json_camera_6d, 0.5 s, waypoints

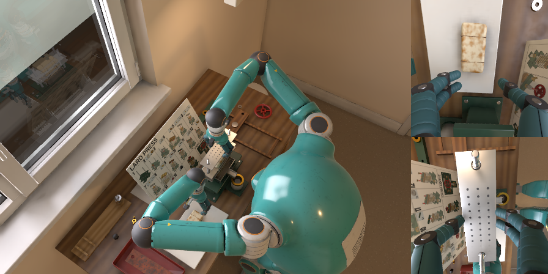R 52 48 1479, 7 49 87, 84 44 -31, 52, tips 0 -34 145, 12 35 146, -12 35 146. L -41 288 1527, -2 59 80, -84 -45 30, 65, tips 0 42 145, 12 -41 146, -12 -40 146. Base. Camera 1511, -1 -55 -84
{"right": {"position": [0.052, 0.048, 1.479], "rotation": [0.537, -0.752, 0.381, 0.841, 0.441, -0.314], "gripper": 0.052, "thumb": [0.000, -0.034, 0.145], "index": [0.012, 0.035, 0.146], "middle": [-0.012, 0.035, 0.146]}, "left": {"position": [-0.041, 0.288, 1.527], "rotation": [-0.540, 0.669, -0.511, -0.842, -0.446, 0.305], "gripper": 0.065, "thumb": [0.000, 0.042, 0.145], "index": [0.012, -0.041, 0.146], "middle": [-0.012, -0.040, 0.146]}, "base": [0.000, 0.000, 0.000]}

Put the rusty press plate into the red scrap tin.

{"right": {"position": [0.052, 0.057, 1.494], "rotation": [0.537, -0.752, 0.381, 0.841, 0.441, -0.315], "gripper": 0.037, "thumb": [0.000, -0.010, 0.138], "index": [0.012, 0.015, 0.142], "middle": [-0.012, 0.015, 0.142]}, "left": {"position": [-0.048, 0.311, 1.513], "rotation": [-0.541, 0.669, -0.509, -0.841, -0.447, 0.305], "gripper": 0.066, "thumb": [0.000, 0.041, 0.145], "index": [0.012, -0.040, 0.146], "middle": [-0.012, -0.040, 0.146]}, "base": [0.000, 0.000, 0.000]}
